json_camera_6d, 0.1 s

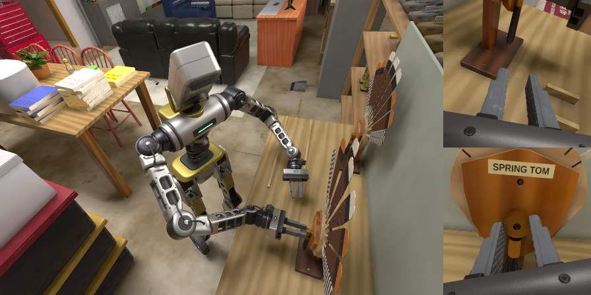R 306 314 810, 93 19 -32, -37 44 -82, 29. L 341 218 978, -6 91 -41, -99 0 15, 22. Base. Camera 1015, -10 -70 -71
{"right": {"position": [0.306, 0.314, 0.810], "rotation": [0.013, -0.879, -0.476, -0.371, 0.438, -0.819], "gripper": 0.029}, "left": {"position": [0.341, 0.218, 0.978], "rotation": [-0.134, -0.410, -0.902, -0.989, -0.002, 0.147], "gripper": 0.022}, "base": [0.000, 0.000, 0.000]}

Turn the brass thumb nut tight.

{"right": {"position": [0.306, 0.313, 0.809], "rotation": [-0.142, -0.598, -0.789, -0.340, 0.778, -0.529], "gripper": 0.000}, "left": {"position": [0.341, 0.219, 0.978], "rotation": [-0.132, -0.410, -0.902, -0.989, -0.002, 0.146], "gripper": 0.022}, "base": [0.000, 0.000, 0.000]}
